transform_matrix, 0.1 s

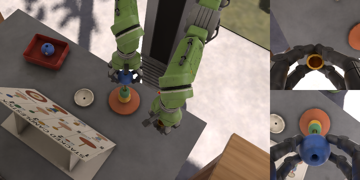R 530 72 205, 0 0 -100, -51 86 0, 37, tips 19 -27 146, 18 26 145, -18 28 146, -18 -28 146. L 624 265 215, 0 0 -100, -41 -91 0, 0, tips 20 6 146, 18 -8 146, -18 -7 146, -18 9 146. Base. Camera 972 307 1073, -42 -18 -89, -49 87 5
right matrix: -0.859 -0.511 0.001 0.530 -0.511 0.859 0.004 0.072 -0.003 0.003 -1.000 0.205; gripper: 0.037; thumb: 0.019 -0.027 0.146; index: 0.018 0.026 0.145; middle: -0.018 0.028 0.146; ring: -0.018 -0.028 0.146
left matrix: 0.913 -0.409 0.002 0.624 -0.409 -0.913 0.004 0.265 0.000 -0.004 -1.000 0.215; gripper: 0.000; thumb: 0.020 0.006 0.146; index: 0.018 -0.008 0.146; middle: -0.018 -0.007 0.146; ring: -0.018 0.009 0.146
base: 0.000 0.000 0.000

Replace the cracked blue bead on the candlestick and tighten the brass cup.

right matrix: -0.859 -0.511 0.002 0.530 -0.511 0.859 0.004 0.071 -0.003 0.002 -1.000 0.205; gripper: 0.022; thumb: 0.019 -0.022 0.145; index: 0.018 0.019 0.143; middle: -0.018 0.017 0.144; ring: -0.018 -0.016 0.143
left matrix: 0.913 -0.409 0.002 0.625 -0.409 -0.913 0.003 0.265 0.001 -0.004 -1.000 0.216; thumb: 0.019 -0.001 0.143; index: 0.018 0.004 0.141; middle: -0.018 0.004 0.141; ring: -0.018 -0.002 0.141
